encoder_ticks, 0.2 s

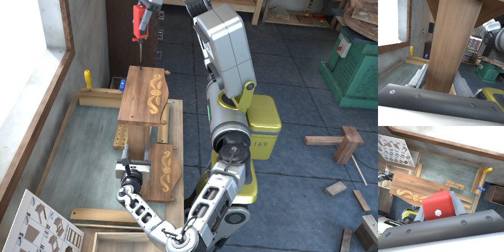R joints 153 45 -99 83 -52 108 -161, 370 -220 633, 31 18 -93, 48 -88 -1, 42. L joints 77 64 -104 117 9 39 57, 352 57 297, -2 -100 0, -100 2 0, 60. Torso joints 466. Base. Camera 282 883 1166, -9 -74 -67, -99 2 11
3786,2555,920,2990,1452,3280,212,42,2925,2773,864,3381,2148,2486,2702,60,466,0,0,2048

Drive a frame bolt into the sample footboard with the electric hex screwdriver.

3784,2558,920,2996,1451,3277,214,32,2927,2771,862,3378,2146,2492,2706,49,466,0,0,2048
